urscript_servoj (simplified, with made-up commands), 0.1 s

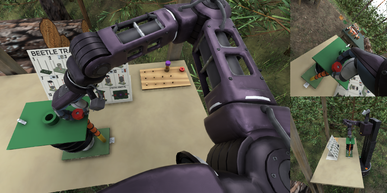R joints 97 26 -89 128 81 -55 27, 337 86 292, 0 1 -100, 17 99 1, 23, tips 11 20 104, 20 56 105, 5 55 105, -8 36 46, -18 35 42. Torso joints 663. Base. Camera 116 -28 631, 51 -20 -84, -37 -93 0
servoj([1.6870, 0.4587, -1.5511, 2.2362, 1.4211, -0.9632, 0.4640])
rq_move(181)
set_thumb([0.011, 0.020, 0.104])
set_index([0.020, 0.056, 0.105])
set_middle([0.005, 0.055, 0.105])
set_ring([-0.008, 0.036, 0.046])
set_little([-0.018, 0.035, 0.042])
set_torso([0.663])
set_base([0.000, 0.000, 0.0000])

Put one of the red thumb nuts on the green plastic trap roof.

servoj([1.6857, 0.4573, -1.5533, 2.2370, 1.4183, -0.9636, 0.4656])
rq_move(170)
set_thumb([0.011, 0.017, 0.104])
set_index([0.020, 0.059, 0.105])
set_middle([0.005, 0.058, 0.105])
set_little([-0.018, 0.035, 0.043])
set_base([0.000, 0.000, -0.0002])
